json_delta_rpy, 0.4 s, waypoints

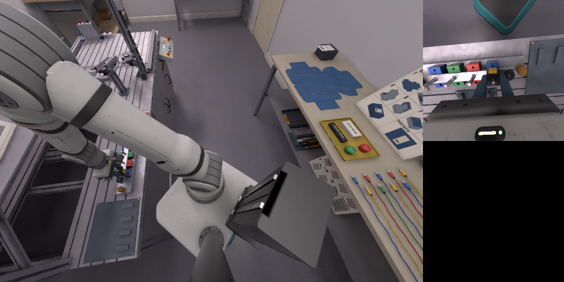R 430 182 88, 0 0 -100, -68 73 0, 27. Base. Camera -39 96 734, 28 -40 -87, -82 -57 0

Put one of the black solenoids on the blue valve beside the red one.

{"arm": {"position": {"x": -0.1, "y": -0.2, "z": -1.2}, "grip": 0.38}, "base": {"forward": -0.2, "left": 0.0, "turn_left": 0.0}}
